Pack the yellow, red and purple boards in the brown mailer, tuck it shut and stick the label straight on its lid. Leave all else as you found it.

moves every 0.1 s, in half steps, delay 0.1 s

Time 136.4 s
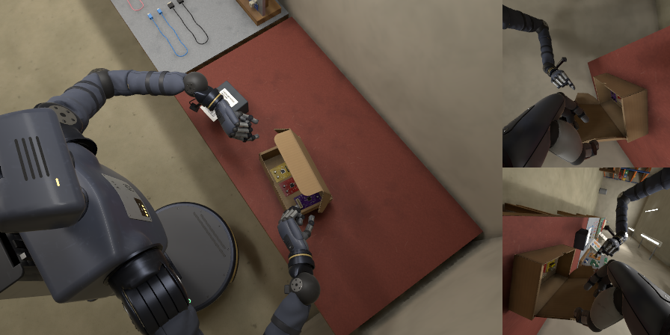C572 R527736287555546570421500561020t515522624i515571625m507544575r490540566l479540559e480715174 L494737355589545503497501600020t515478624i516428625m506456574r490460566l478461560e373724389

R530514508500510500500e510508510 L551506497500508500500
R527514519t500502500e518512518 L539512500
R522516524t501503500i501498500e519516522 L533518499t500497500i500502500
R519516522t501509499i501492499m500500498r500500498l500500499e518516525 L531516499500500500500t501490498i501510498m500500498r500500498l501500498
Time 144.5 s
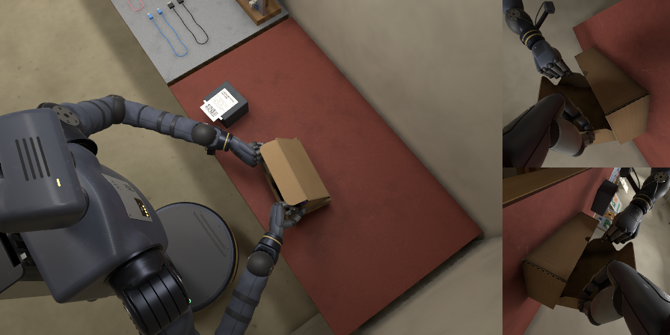C572 R527752296588524540458500591000t515536623i517548623m506544564r490541557l479540552e460735184 L505752344590524537462500593000t515463623i517450624m506456564r491459557l478459552e378738374

Rm500501499r500501499l500501499 Lt501502500i500497500
Lt500503500i499496500
Lt500508500i498489500m500500502r500500502l500500502
L484496493t500508500i498489501m500499504r500501503
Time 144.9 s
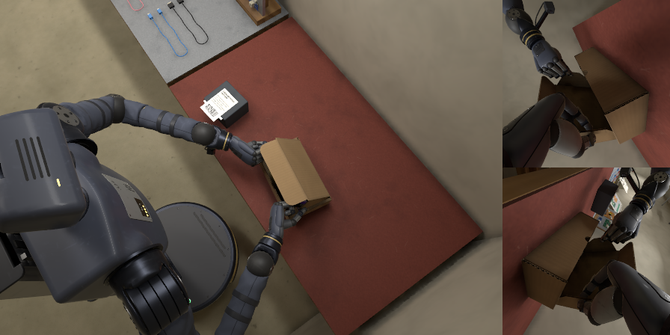C572 R527752296588524540458500591000t515537623i517548623m506545563r490542556l478541551e460735184 L505752344590525537462500593000t515466624i517448624m506456565r491460558l478460553e378738375

L459488482t500504500i499491501m500500504r499499505l501502503
L437480485495500503500i499495501m500499504r500500504l501502503
L430474497485500507500m500500502l501501503
L437470514476500511500t501501500i500496500m500500502r500500502
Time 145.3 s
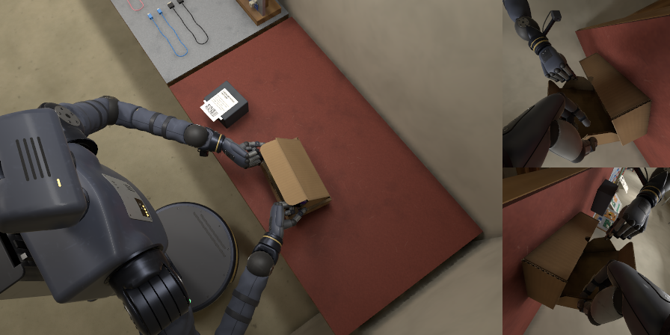C572 R527752296588524540458500591000t515537623i517548623m506545563r490542556l478541551e460735184 L497750342589526536462501593011t515472624i515436625m506456570r490460563l479461556e371738374

L448468526471498517500t500501501m500500502r500500502l500500502
L460466533469496519500i500498500m500500502
L467464536469496519500t500501500i500499500m500500502
L473460537469496519500t500503500i500497500r500500501l500500501e483448543
